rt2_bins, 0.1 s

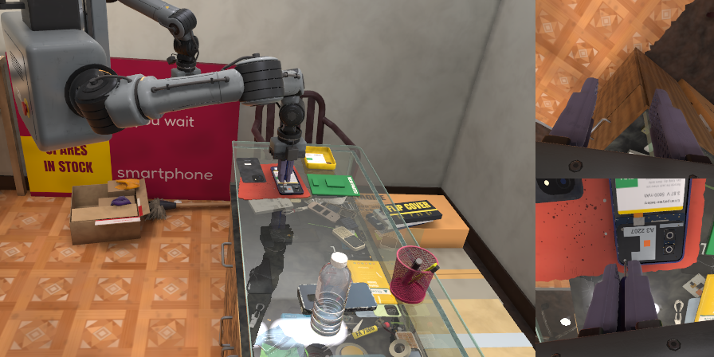R 531 -285 1020, 0 0 -100, 95 -30 0, 9. L 474 253 1061, 0 -1 -100, 100 0 0, 50. Base. Camera -258 -1244 1723, 52 69 -50, 82 -56 9

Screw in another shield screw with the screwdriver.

0 128 128 128 128 128 83 255 128 128 128 128 128 128 119 128 128 128
